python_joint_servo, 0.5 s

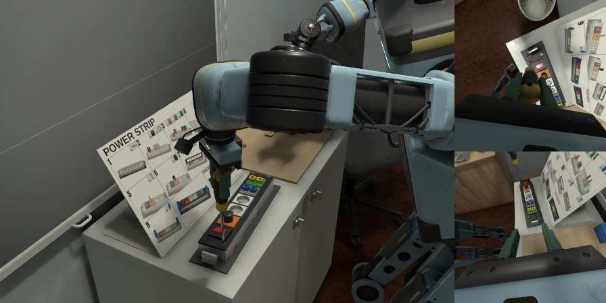R joints 46 93 -45 128 -51 41 -64, 359 -271 250, 21 76 -62, 96 -27 0, 46. L joints 130 37 -124 109 -79 66 102, 454 187 216, 1 0 -100, 60 -80 1, 33. Torso joints 472. Base. Camera 270 922 753, 19 -84 -51, -98 -21 -2
right.servo_j([0.811, 1.615, -0.782, 2.231, -0.898, 0.708, -1.118])
right.gripper.move(0.046)
left.servo_j([2.272, 0.643, -2.161, 1.911, -1.385, 1.144, 1.786])
left.gripper.move(0.033)
torso.move(0.472)
base.move(0.000, 0.000, 0.000)

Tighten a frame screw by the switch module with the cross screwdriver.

right.servo_j([0.811, 1.615, -0.782, 2.230, -0.898, 0.709, -1.118])
left.servo_j([2.214, 0.662, -2.091, 1.897, -1.404, 1.192, 0.738])
left.gripper.move(0.000)
